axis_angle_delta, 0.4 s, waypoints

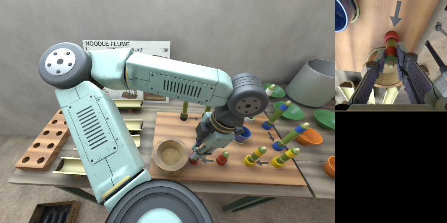R 422 -137 96, 1 24 -97, -100 0 -1, 20. Base. Head -8 48. Camera 234 -11 518, 66 -9 -74, -14 -99 0

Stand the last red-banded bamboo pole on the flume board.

position: 0.0 0.0 -2.1; rotation: -0.99 0.10 0.06 0.2; gripper: 0.0
base: 0.0 0.0 0.0
